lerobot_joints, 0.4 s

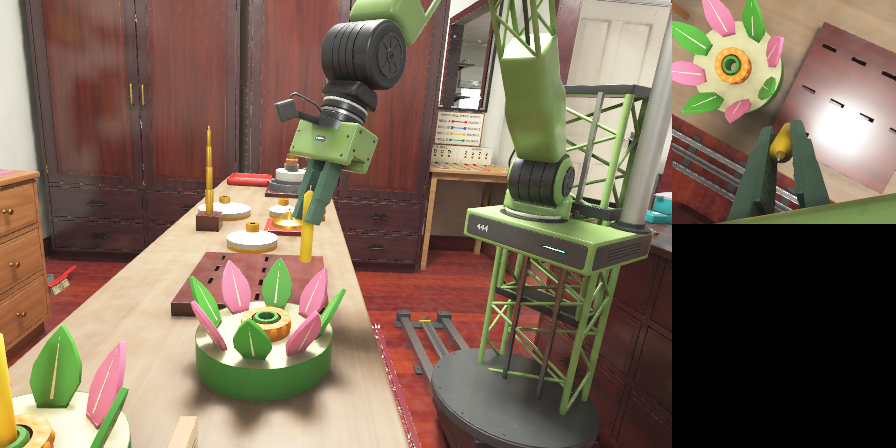R joints -11 35 107 -1 16 2, 888 164 929, 37 7 -93, 18 -98 0, 15. Torso joints 562. Base. Camera 1169 643 1077, -55 -79 -25, -83 56 7
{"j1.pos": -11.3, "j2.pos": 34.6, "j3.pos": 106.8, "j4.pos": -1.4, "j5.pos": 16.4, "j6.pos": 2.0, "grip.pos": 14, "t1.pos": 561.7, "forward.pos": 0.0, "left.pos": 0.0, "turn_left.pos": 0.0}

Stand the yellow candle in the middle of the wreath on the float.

{"j1.pos": -13.9, "j2.pos": 36.8, "j3.pos": 95.9, "j4.pos": -2.0, "j5.pos": 23.2, "j6.pos": 4.0, "grip.pos": 12, "t1.pos": 561.6, "forward.pos": 0.0, "left.pos": 0.0, "turn_left.pos": 0.0}
